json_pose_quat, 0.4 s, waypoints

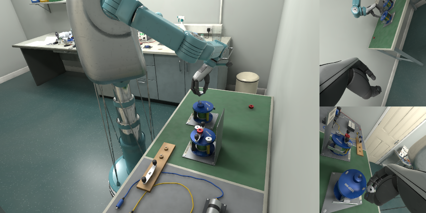R 353 -270 134, 0 0 -100, -100 -8 0, 16, tips 15 28 124, 24 59 126, 6 60 125. L 459 297 210, 31 14 -94, -42 91 0, 11, tips 16 -28 124, 16 -65 125, 6 -43 74. Base. Camera -105 -1093 656, 24 81 -53, 94 -33 -9
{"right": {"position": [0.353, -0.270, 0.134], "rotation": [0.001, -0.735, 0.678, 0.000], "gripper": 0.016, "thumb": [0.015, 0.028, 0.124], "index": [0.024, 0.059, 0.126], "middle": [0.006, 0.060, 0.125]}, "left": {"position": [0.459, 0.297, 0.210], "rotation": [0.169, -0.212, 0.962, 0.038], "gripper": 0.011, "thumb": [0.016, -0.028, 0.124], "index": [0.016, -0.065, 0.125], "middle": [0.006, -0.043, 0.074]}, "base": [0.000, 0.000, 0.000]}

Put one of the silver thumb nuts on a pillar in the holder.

{"right": {"position": [0.338, -0.277, 0.128], "rotation": [-0.001, -0.817, 0.577, 0.003], "gripper": 0.001, "thumb": [0.016, 0.040, 0.121], "index": [0.023, 0.053, 0.124], "middle": [0.006, 0.054, 0.123]}, "left": {"index": [0.015, -0.065, 0.125]}}
